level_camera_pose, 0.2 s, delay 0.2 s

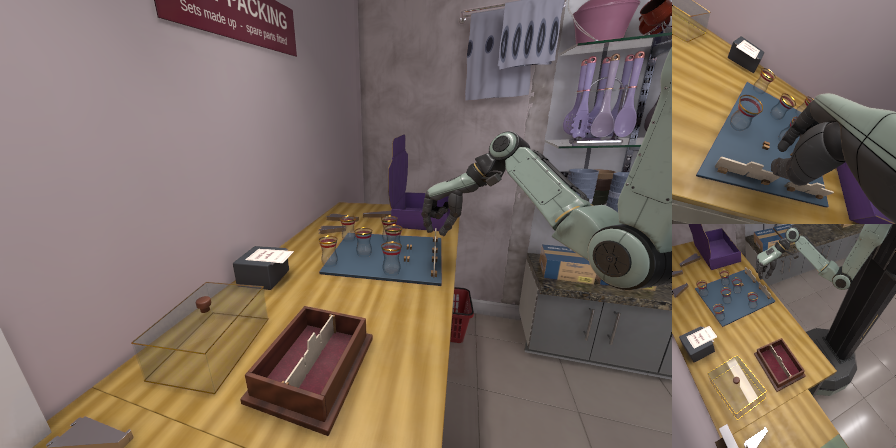R 261 315 822, -13 99 5, -85 -14 50, 5, tips 19 39 149, 21 73 150, 8 53 89, -13 48 79. Camera 441, -2 33 94, 100 6 0
R565579456487599505415486550005t500500500i500500500m500500500r500500500

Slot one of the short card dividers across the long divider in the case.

R565580456487599506415486550004
